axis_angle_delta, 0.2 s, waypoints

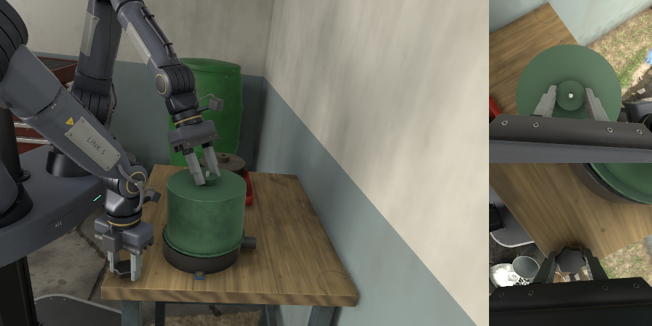R 369 -117 16, 0 0 -100, 99 -14 0, 44. L 488 35 200, 47 -18 -87, -36 -93 0, 44. Base. Camera 692 -620 526, -17 91 -38, 97 23 12

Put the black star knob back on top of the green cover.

right position: 0.0 0.0 0.0; rotation: 0.03 0.10 0.99 0.6; gripper: 3.4
left position: -0.1 -0.1 0.8; rotation: 0.37 0.93 0.01 2.1; gripper: 3.5
base: 0.0 0.0 0.0
